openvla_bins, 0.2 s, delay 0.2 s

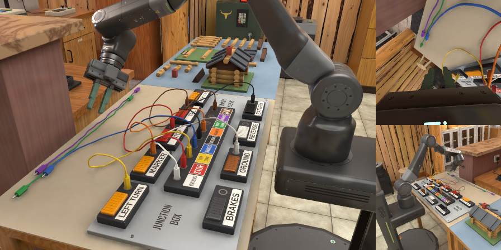R -250 -49 907, -24 93 -29, 80 36 48, 21. Base. Camera 532, 0 -89 -46

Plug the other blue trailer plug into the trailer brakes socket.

105 141 131 113 173 108 50 128 128 128
